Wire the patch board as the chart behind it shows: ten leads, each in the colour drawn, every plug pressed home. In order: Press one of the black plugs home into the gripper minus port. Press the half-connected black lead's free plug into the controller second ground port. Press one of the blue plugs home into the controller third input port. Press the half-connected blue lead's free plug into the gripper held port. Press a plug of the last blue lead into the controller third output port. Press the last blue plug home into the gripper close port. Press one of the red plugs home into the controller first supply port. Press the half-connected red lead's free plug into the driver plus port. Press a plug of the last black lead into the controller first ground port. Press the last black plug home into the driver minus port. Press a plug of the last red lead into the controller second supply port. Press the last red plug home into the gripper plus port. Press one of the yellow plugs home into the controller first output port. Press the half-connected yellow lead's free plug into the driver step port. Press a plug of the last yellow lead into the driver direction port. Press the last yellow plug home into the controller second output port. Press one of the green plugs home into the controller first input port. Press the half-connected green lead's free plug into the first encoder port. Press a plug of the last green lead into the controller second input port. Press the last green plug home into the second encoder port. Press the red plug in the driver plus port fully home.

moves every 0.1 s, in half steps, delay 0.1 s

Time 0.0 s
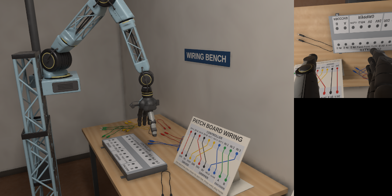C514 R497628600500600500471500596152t500408676i530590678m500590678r470590678e455452606

hold
Ri500503499r500503499
Ri500513494r500513494
Ri500520490r500520490
Ri500528483r500528483
Ri500521485r500521485
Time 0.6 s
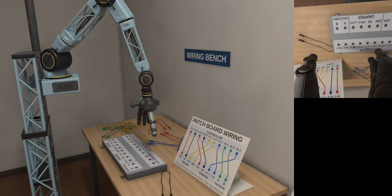C514 R497628600500600500471500596152t500408676i530606671m500590678r470606671e455452606

Ri500511491r500511491
Ri500505496r500505496
Ri500509492r500509492
Ri500508492r500508492
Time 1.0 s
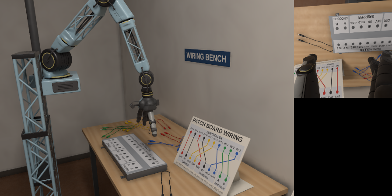C514 R497628600500600500471500596152t500407676i530619662m500590678r470619662e455452606

R500494500i500504496r500504496
R500480500i500502498r500502498e500482500
R500466500i500504496r500504496e502466499
R500460500e504460500
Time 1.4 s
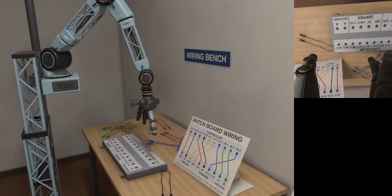C514 R497624600500600500471500596152t500407676i530622660m500590678r470622660e454448606

R500470500i500504496r500504496e502470499
R500484500i500503497r500503497e500484500
hold
Ri500503497r500503497
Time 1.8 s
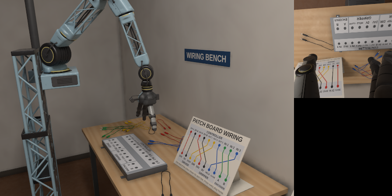C514 R497620600500600500471500596152t500407676i530621660m500590678r470621660e455444606

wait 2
R488498518499500503500t500503500m500497500
R475494539t500506500m500494500
R458490568498500505500t500509500m500491500
R444486592498500510500t500510500m500490500
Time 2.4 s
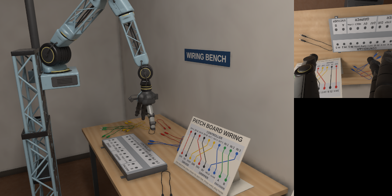C514 R494619606499600499471500596149t500412676i530621660m500585679r470621660e455442612

R433486607497500512500t500510499m500490499
R431484613495500513500t500509499m500490499
R428484616495500513500t500507500m500490500
R428482616496500515500t500506500m500490500
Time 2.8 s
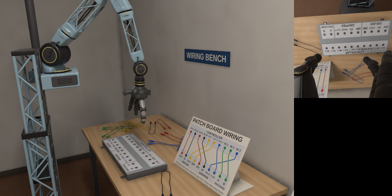C514 R482617625492600497471500596127t500423676i530621660m500573678r470621660e455437627

R428484616497498514500t500507500m500489500
R429484614497498514500t500507500m500489500e483484590
R431484608497500512500t500508500m500489500
R439486601498500512500t500508500m500488500
